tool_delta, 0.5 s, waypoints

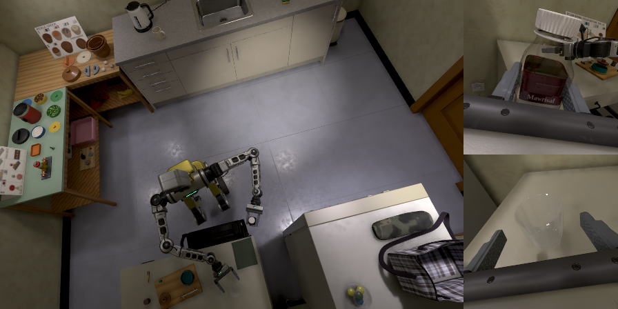R -239 1713 -228, 57 36 -74, -80 1 -61, 110. L -88 1647 137, -21 0 -98, -98 0 21, 55. Base. Camera 1795, -13 93 35, 99 13 0

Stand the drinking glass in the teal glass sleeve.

R495500542500500500501 L501500500500500500490
